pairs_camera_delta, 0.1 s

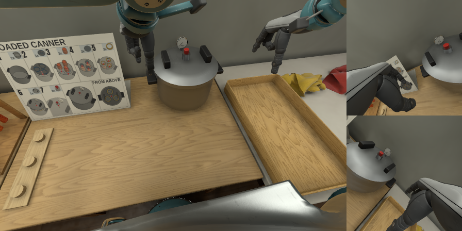R 276 -174 427, 7 56 82, -18 -81 56, 66, tips 15 -8 124, 15 102 125, 6 44 75. L -79 -136 371, 0 57 82, 58 67 -46, 29, tips 15 -16 124, 15 -77 126, 6 -43 74. Base. Camera 1321, 0 -57 -82

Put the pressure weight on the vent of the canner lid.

done
